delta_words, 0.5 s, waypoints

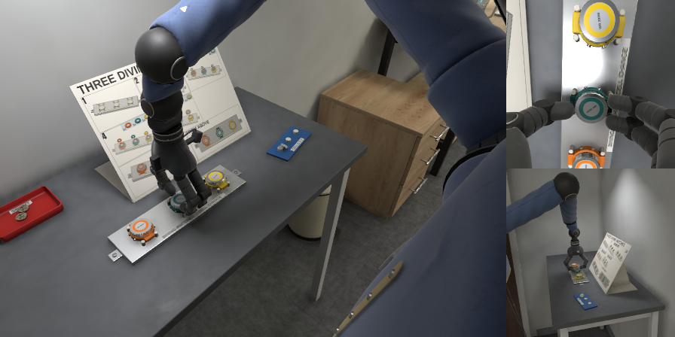R -170 595 583, 0 100 0, 75 0 -67, 42, tips 0 -33 159, 15 32 160, -15 32 160. Base. Camera 1511, 0 65 76, 100 0 0

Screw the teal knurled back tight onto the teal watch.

R down 1 ccw 55 open 1t500500500i500500500m500500500 B500500500
